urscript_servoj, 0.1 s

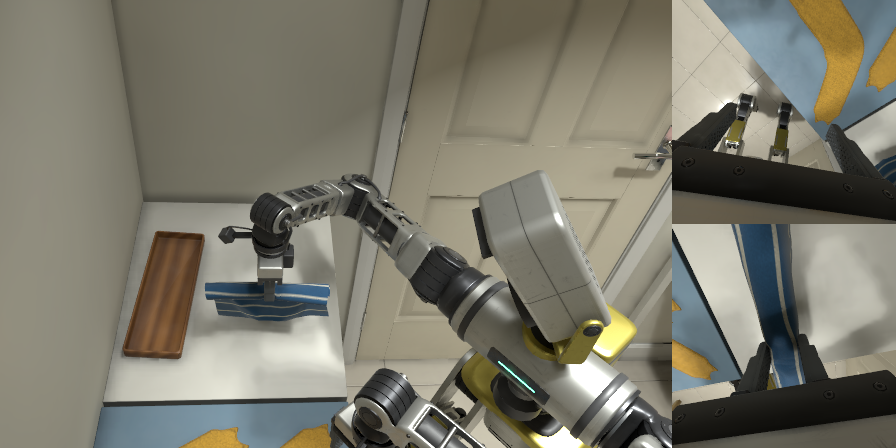R joints -54 72 79 119 -88 115 50, 251 -476 162, 0 0 -100, -61 -79 0, 33. L joints 111 3 -85 79 -70 100 -101, 400 -54 252, 0 0 -100, 0 -100 0, 110. Torso joints 341. Base. Camera 771 169 1170, -52 -49 -70, -74 66 9
servoj([-0.9454, 1.2542, 1.3730, 2.0713, -1.5398, 2.0114, 0.8673]) # right
rq_move(179) # right
servoj([1.9451, 0.0587, -1.4821, 1.3870, -1.2188, 1.7402, -1.7660]) # left
rq_move(0) # left
set_torso([0.341])
set_base([0.000, 0.000, 0.0000])

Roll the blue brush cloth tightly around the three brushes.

rq_move(255) # right
set_base([0.000, 0.000, -0.0001])
